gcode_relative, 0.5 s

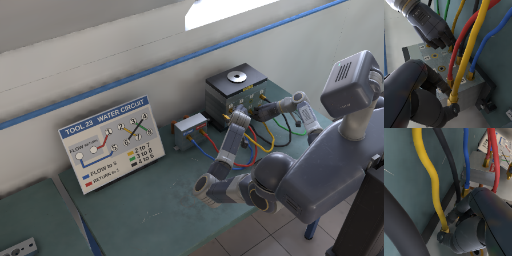R 645 -296 52, 81 -6 -58, 0 99 -11, 2, tips 15 34 125, 16 58 127, 6 44 75, -10 41 66, -21 39 59. L 615 -98 148, 81 8 -58, -1 99 12, 4, tips 17 -33 124, 17 -59 126, 7 -45 62, -10 -43 55, -22 -42 51. Base. Camera -327 757 1220, 61 -43 -67, -57 -82 0

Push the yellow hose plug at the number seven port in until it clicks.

T1 G91 G1 X7.0 Y-0.8 Z1.5 A0.0 B0.0 C0.0 S0.0
T1 M100 (thumb) 3.1 24.6 -9.7
T1 M100 (index) 4.8 -18.5 -10.8
T1 M100 (middle) 0.1 0.1 -5.5
T1 M100 (ring) 0.1 -0.1 -5.5
T1 M100 (little) 0.3 1.3 -4.0
T2 G91 G1 X0.0 Y0.0 Z0.0 A0.0 B0.0 C0.0 S0.0
T2 M100 (thumb) -1.3 0.2 0.1
